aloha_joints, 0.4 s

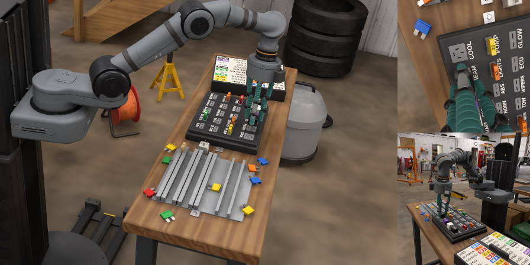R joints 3 -24 46 57 -34 95 63, 648 124 82, -2 -11 -99, -94 -35 5, 33. Torso joints 732. Base. Camera 499 -1274 927, -1 83 -55, 99 8 11
[0.059, -0.421, 0.809, 1.003, -0.596, 1.660, 1.094, 0.25, 0.732, 0.000, 0.000, 0.000]

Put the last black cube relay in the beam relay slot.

[0.059, -0.423, 0.811, 1.002, -0.590, 1.654, 1.098, 0.19, 0.732, 0.000, 0.000, 0.000]
